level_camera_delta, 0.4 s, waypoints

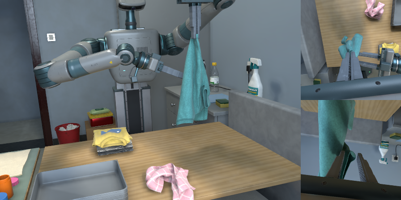R 129 174 1158, 89 41 19, -21 1 98, 37. L 171 11 1092, 0 100 0, -94 0 -35, 3. Base. Camera 478, -1 23 97, 100 5 0

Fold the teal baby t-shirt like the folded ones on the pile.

R506503501500501500500 L499500500500500500499 B500500500
